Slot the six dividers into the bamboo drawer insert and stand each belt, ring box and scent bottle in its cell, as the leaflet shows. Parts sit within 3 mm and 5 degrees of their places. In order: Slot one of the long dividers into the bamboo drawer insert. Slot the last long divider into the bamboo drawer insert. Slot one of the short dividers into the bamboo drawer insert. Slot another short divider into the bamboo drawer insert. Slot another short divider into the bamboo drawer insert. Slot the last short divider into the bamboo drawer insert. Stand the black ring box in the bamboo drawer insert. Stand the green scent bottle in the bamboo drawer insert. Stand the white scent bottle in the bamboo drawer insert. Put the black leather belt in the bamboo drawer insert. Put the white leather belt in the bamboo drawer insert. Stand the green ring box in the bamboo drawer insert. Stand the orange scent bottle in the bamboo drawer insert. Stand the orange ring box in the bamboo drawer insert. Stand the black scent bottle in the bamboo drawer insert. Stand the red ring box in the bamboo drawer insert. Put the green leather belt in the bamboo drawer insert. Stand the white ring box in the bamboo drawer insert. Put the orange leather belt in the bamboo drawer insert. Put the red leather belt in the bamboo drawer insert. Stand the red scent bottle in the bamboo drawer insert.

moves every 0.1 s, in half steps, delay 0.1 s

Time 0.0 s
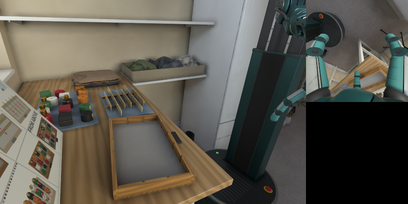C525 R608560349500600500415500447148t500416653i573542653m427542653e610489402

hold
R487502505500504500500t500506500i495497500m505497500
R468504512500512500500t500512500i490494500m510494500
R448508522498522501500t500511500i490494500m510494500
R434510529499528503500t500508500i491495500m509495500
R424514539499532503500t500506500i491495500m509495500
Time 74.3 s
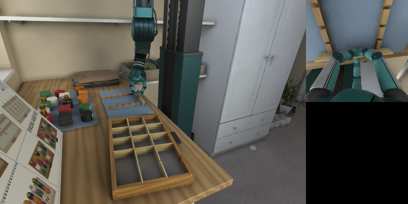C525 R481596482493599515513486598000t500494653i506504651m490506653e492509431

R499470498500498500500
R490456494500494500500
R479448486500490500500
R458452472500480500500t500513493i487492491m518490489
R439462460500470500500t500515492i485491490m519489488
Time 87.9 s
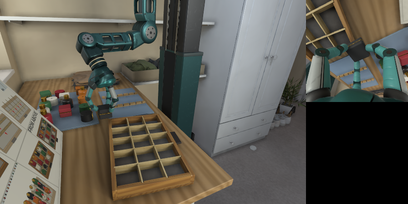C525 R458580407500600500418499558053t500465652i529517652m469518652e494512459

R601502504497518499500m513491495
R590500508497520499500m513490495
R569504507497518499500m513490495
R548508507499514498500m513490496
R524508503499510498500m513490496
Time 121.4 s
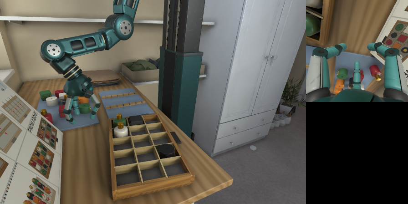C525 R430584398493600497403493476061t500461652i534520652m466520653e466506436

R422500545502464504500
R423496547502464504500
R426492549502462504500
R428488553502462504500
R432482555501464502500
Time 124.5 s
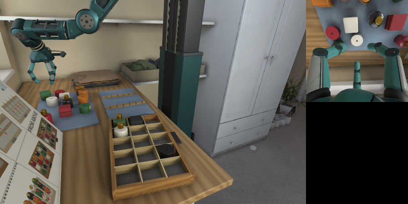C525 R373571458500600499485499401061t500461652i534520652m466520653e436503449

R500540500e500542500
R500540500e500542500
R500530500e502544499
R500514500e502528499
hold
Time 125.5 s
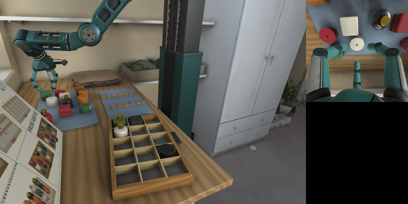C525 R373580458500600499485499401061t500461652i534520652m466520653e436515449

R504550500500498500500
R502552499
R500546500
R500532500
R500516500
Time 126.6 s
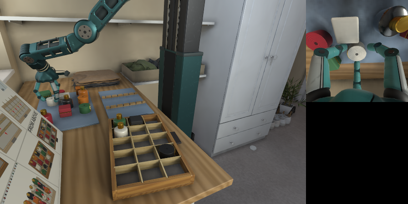C525 R374593458500600500487500401055t500465652i531518652m469518653e433512448

Rt500505500i496498500m505497500
Rt500505500i496498500m501500500
Rt500499500i496498501
Rt500503499i497498499m505497498
Rt500507497i493496497m511494496
Rt500512496i489494495m515491494
R500498500i488493495m514492495
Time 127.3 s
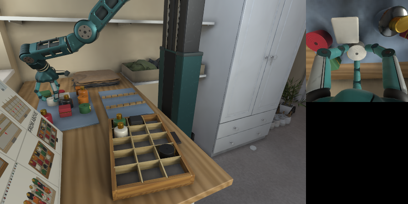C525 R374594458500600500487500401046t500469652i527516652m472516652e433512448

R500482500
R500466500i489494496
R499458498498504501500
R497458495496512500500
R495470491492522502500
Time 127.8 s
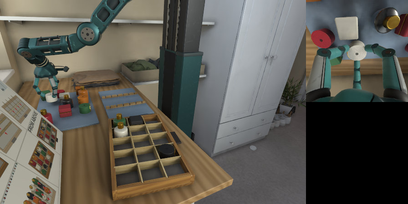C525 R374587458500600499485499401046t500469652i527516652m472516652e435514449

R492484488489528501500
R491494487488532502500
R490494485487534505500
R490496485487534505500
R490496485489532506500
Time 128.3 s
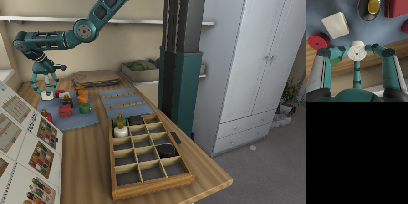C525 R371583454495599489459488410046t500469652i527516652m472516652e432512450

R493498486489532506500
R493498486489532506500
R493498486488532508500
R493498486490532507500
R493498486490532507500
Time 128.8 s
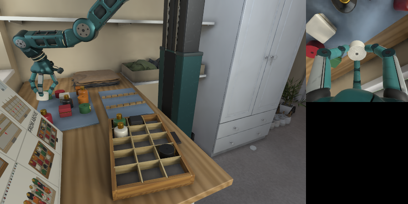C525 R369583450484597482433476429046t500469652i527516652m472516652e431511452

R493498486491532509500
R497498486491532509500
R499498485493530508500
R501498484494530510500
R503498480494530510500
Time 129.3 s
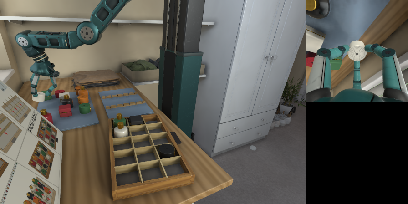C525 R367582446472594482420467450046t500469652i527516652m472516652e434514452

R507498478496530509500m513491496
R508498480496530509500m513491496
R512498480496532509500m513491496
R516496478497532508500m513491495
R518496475497530508500m513491495
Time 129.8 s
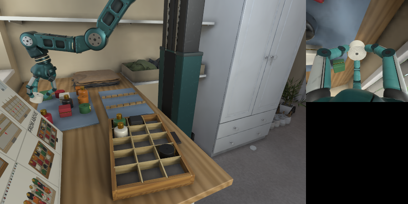C525 R369581440459591490412458479046t500469652i527516652m473516653e443521450

R520496474497530508500m513491495
R525498474499530507500m513491495
R529496474498530505500m513491495
R535496471498530505500m513491495
R538496469499532507500m513491495
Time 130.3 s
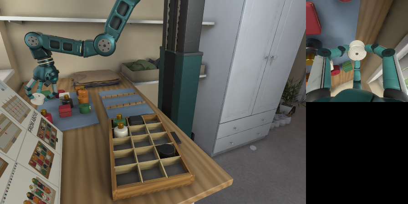C525 R375580434453588501412453502046t500469652i527516652m473516653e450525448

R543496466501532506500m513491495
R549494464500530504500m513490495
R555492463499530503500m513490495
R563492461499530503500m513490495
R572492456501532502500m513490495
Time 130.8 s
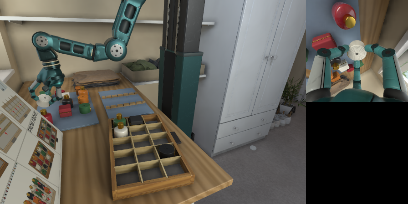C525 R388579425451586515418449526046t500469652i527516652m473516653e461529445

R581492452501530502500m513490495
R589492450500528500500m513490495
R596490450499526498500m513490495
R598490454498524496500m512490495
R599492456498522496500m512490495
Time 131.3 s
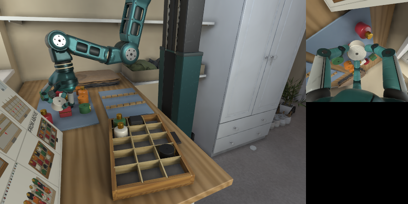C525 R413576411457586528429448547046t500469652i527516652m473516653e475533444

R600492458495520496500m512490495
R600490462495516494500m512490495
R602492467494512492500m512490495
R603492469493510490500m512490495
R603492474492506488500m512490495
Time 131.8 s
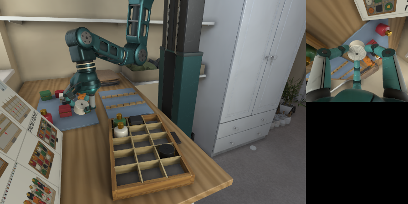C525 R437574402464588530433453558046t500469652i527516652m473516653e482534446

R604492480489502488500m512490495
R606494483488498486500m512490495
R606494488487494484500m512490495
R607496494485488481500m513490495
R607496499485484479500m513490495
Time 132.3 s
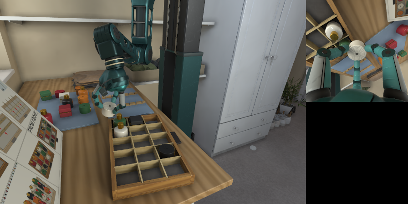C525 R466572397475594521428467561046t500469652i527516652m473516653e489535452

R606498501485482479500m513490495
R606500501485480479500m513490495
R606504501485478476500m513489495
R604510500487478475500m513489494
R588524500490482480500m512489495
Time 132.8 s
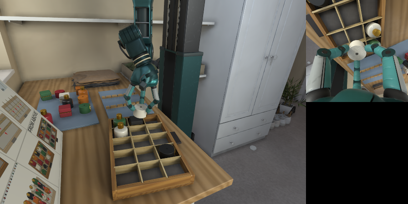C525 R495573396491599505414489550046t500469652i527516652m473516653e491535464

R565536500492488484500m512490495
R536544500494494489500m512490495
R512544498i489494496m512489495
R502530499i489494496m512489495
Ri489494496m512489495
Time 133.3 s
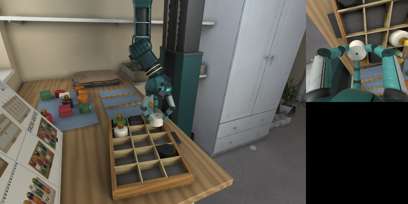C525 R507583396500600500410500543046t500469652i527516652m473516653e490534469

Ri489494496m512489495
Ri489494496m512489495
R497502499i489494496m512489495
R497512499i489494496m512489495
R497526499i489494496m512489495
R498534501i489494496m512489495
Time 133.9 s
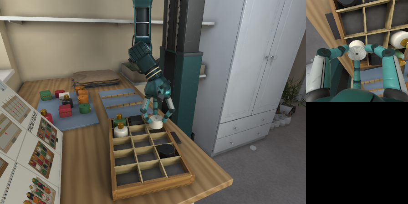C525 R506586396500600499410500543046t500469652i527516652m473516653e490534470

R500536500m512489495
R500528500m512489495
R500520500m512489495
R500510500m512489495
Ri490494496m512489495
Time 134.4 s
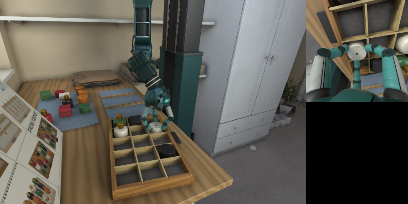C525 R506592396500600500410500543046t500469652i527516652m473516653e490534470

Rm512489495
Rm512489494
Rt500508498i492496497m509492496
Rt500503499i497499499m503497499
Rt500499500i501500500m499500500
Rt500499500m499501500
Rt500498500i501501500m498501500
Rt500498500i502501500m498501500
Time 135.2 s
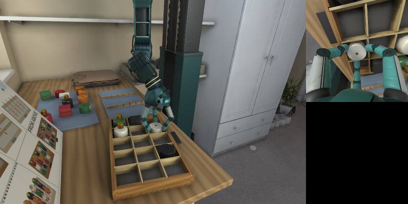C525 R506592396500600499410500543049t500467652i529516652m472516653e490534470

Rt500497500i503502500m496502500
Ri502501500m495503501
hold
hold
R500498500m497502500
R500482500
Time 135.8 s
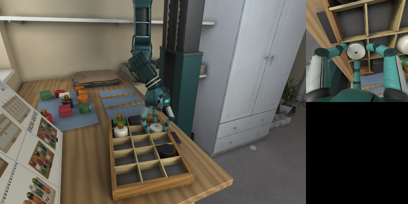C525 R506592396500600500410500543056t500464653i531518652m468518653e490534470

R498462501t500498500i502501500m497502500
R486448503500504500500t500495500i505503500m497502500
R471442508500510500500t500495500
R443452516500522500500
R418464524503532501500i502501500
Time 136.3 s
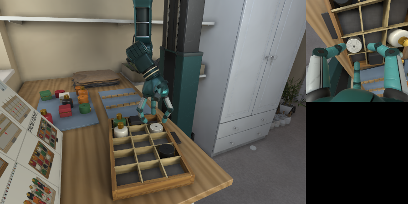C525 R503582397500600499411500546065t500459653i535520652m464521653e491534471

R405474529503536501500
R401478531501536502500
R401480531501536502500
R401480531501536502500
R400482533501538502500
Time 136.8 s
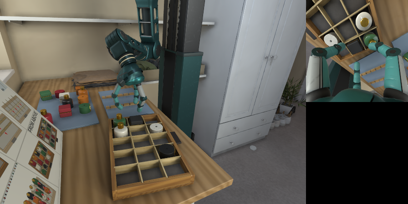C525 R477574405501600499432501573067t500458653i536521652m463521653e501533470

R401486535502538504500
R401490540502536504500
R400490542501536502500
R400494547503536501500
R401496549503536501500
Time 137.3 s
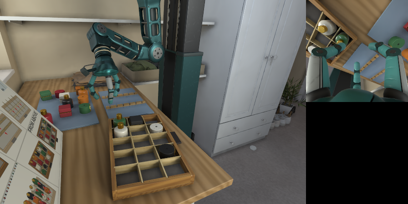C525 R454571415500600499457501590067t500458653i536521652m463521653e501534462

R403498552501536502500
R404498554501536502500
R405500556503534501500
R408502557503534501500
R408504557501534502500
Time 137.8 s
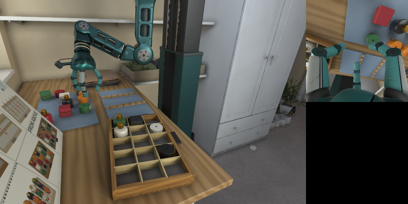C525 R427570430501600500491501600067t500458653i536521652m463521653e485535455

R408506557502534504500
R409506558501534502500
R409506558501534502500
R409508558501534502500
R409510556503536501500
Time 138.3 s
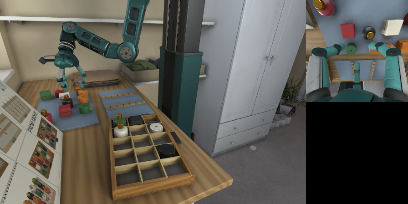C525 R406571444500600499519501598067t500458653i536521652m463521653e472533457

R409510556503536501500
R409510556501536502500
R411514555501536502500
R412516552501536502500
R413516549501536502500
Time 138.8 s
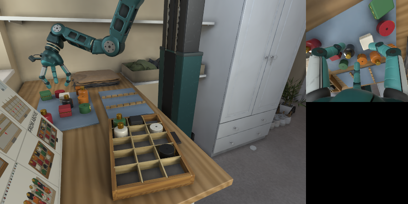C525 R380575461501600500553500585067t500458653i536521652m463521653e451525464

R415518549501536502500
R424516544501532502500
R434514538502528504500
R449510528502522504500
R465508520501514502500
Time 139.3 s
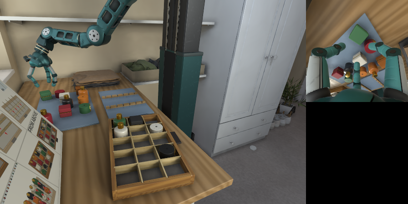C525 R362579472501600500574499568067t500458653i536521652m463521653e438516468

R480504510501508502500
hold
hold
hold
R502516499
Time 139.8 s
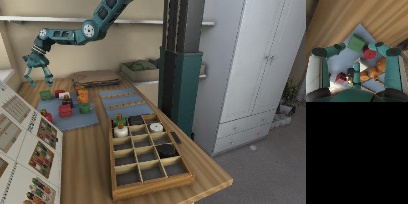C525 R357580475500600501578500562067t500458653i536521652m463521653e434512470

R500534500
R500546500
R499546498
R500538500
R500526500
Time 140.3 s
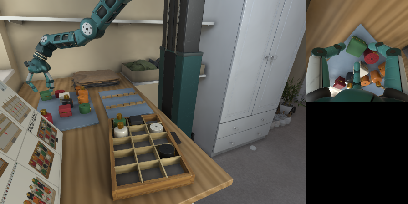C525 R357589475500600501578499562067t500458653i536521652m463521653e430509470

R500514500
R500504500
hold
Rt500503500i498499501m503498500
Rt500509500i493496500m508496500
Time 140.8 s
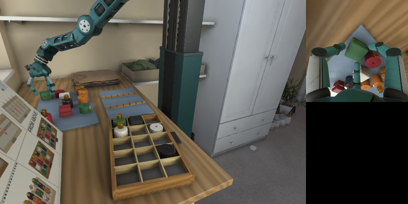C525 R357592475500600501578500562067t500459653i536521652m464521653e429508471

Rt500505500i496498500m504498500
Rt500505499i494497499m506496499
Rt500507498i490494497m510494497
Rt500510497i485491495m515491495
R500498500
R500482500
R502464499
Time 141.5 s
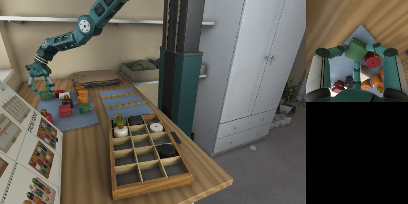C525 R357592475500600501578500562053t500467652i531518652m469518652e429508471

R504446495500498500500
R513438486500496500500
R533450460500490500500
R558472434499482498500
R571488420499476498500
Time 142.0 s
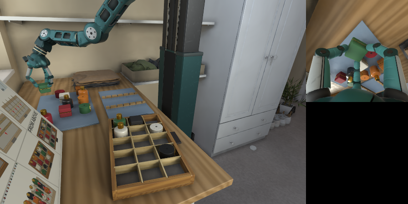C525 R360579471499600501576500565053t500467652i531518652m469518652e438516468

R576492416499474498500
R578494419499476498500
R580494425499478498500
R585494429499480498500
R589494434500484500500
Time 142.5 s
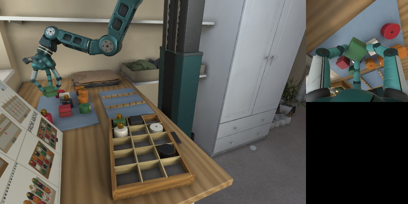C525 R379577450499600500561500580053t500467652i531518652m469518652e456528459

R591492437499486498500
R590492440499486498500
R592490443499486498500
R596490446499486498500
R598490450499486498500
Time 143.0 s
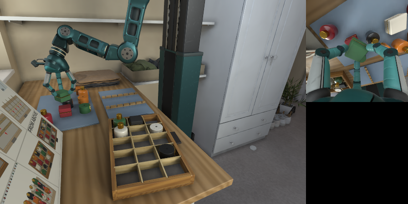C525 R406574432499600501548500588053t500467652i531518652m469518652e480534454

R599492451499486498500
R599490451499484498500
R599490451499482498500
R598492454499480498500
R598492454499478498500
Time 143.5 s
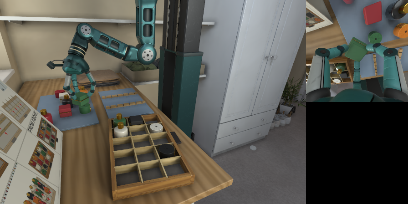C525 R432571419499600501534499594053t500467652i531518652m469518652e498535459

R601492455499476498500
R600494453497474499500
R600496453499470498500
R600498453499468498500
R601500455499468498500
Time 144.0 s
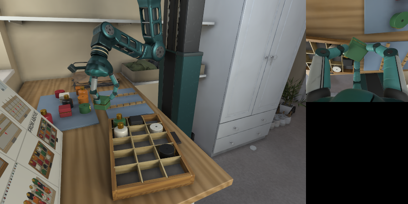C525 R458570407499600501511499599053t500467652i531518652m469518652e502533470

R601504455499468498500
R601510455499468498500
R597516457499468498500
R582528462499474498500
R564540471498480496500
